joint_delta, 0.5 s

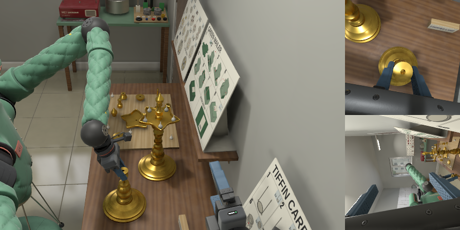R joints 128 79 -98 63 0 98 -160, 625 -750 534, 15 99 7, 17 4 -99, 110. L joints 125 -3 -98 110 95 -73 -80, 512 -323 180, 41 -10 -91, -23 -97 0, 35. Torso joints 464. Camera 338 -1176 1087, 31 74 -59, 94 -34 5

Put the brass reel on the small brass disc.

R500500500499500500500500 L492493481508483515516490
